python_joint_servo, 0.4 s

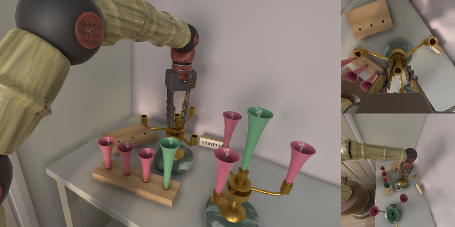R joints -2 12 27 65 0 76 -49, 663 28 189, 0 0 -100, 78 -63 0, 31. Torso joints 33. Base. Camera 40 -288 579, 77 43 -47, 51 -86 7
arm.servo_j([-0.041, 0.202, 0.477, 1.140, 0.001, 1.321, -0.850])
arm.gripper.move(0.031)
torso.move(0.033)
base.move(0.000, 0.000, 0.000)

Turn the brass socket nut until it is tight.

arm.servo_j([-0.038, 0.211, 0.468, 1.140, 0.004, 1.326, 0.070])
arm.gripper.move(0.025)
